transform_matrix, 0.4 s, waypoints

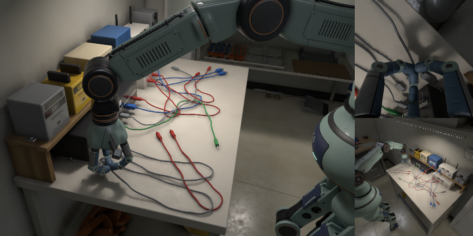R 614 279 29, 0 0 -100, 99 17 0, 0, tips 0 -7 133, 9 5 133, -6 3 132. Base. Camera 324 812 565, 19 -82 -54, -97 -25 4
matrix: -0.166 0.986 -0.002 0.614 0.986 0.166 -0.002 0.279 -0.002 -0.003 -1.000 0.029; gripper: 0.000; thumb: 0.000 -0.007 0.133; index: 0.009 0.005 0.133; middle: -0.006 0.003 0.132
base: 0.000 0.000 0.000

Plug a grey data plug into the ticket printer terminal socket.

matrix: -0.166 0.986 -0.003 0.589 0.986 0.166 -0.002 0.257 -0.002 -0.003 -1.000 0.039; gripper: 0.027; thumb: 0.000 0.016 0.111; index: -0.021 -0.012 0.098; middle: 0.021 -0.012 0.098
